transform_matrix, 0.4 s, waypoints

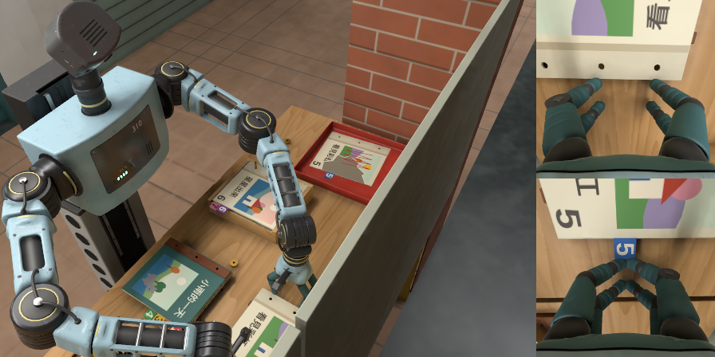R 554 -266 19, 0 6 -100, 100 -5 0, 0, tips 18 -5 130, 19 7 130, -19 6 130, -19 -6 130. L 566 -3 24, -1 -12 -99, -100 4 0, 61, tips 18 39 131, 19 -38 131, -19 -38 131, -19 39 131. Base. Camera 861 -528 1048, -38 59 -71, 86 51 -5
right matrix: 0.051 0.999 0.002 0.554 0.997 -0.052 0.059 -0.266 0.059 -0.001 -0.998 0.019; gripper: 0.000; thumb: 0.018 -0.005 0.130; index: 0.019 0.007 0.130; middle: -0.019 0.006 0.130; ring: -0.019 -0.006 0.130
left matrix: -0.041 -0.999 -0.009 0.566 -0.992 0.042 -0.118 -0.003 0.118 0.004 -0.993 0.024; gripper: 0.061; thumb: 0.018 0.039 0.131; index: 0.019 -0.038 0.131; middle: -0.019 -0.038 0.131; ring: -0.019 0.039 0.131
base: 0.000 0.000 0.000

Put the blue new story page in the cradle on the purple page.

right matrix: 0.047 0.999 0.003 0.555 0.997 -0.047 0.065 -0.260 0.065 0.000 -0.998 0.028; thumb: 0.019 0.005 0.126; index: 0.019 -0.007 0.124; middle: -0.019 -0.008 0.124; ring: -0.019 0.009 0.124
left matrix: -0.046 -0.999 -0.009 0.565 -0.992 0.047 -0.118 -0.010 0.119 0.003 -0.993 0.034; gripper: 0.062; thumb: 0.019 0.039 0.131; index: 0.019 -0.039 0.131; middle: -0.019 -0.039 0.131
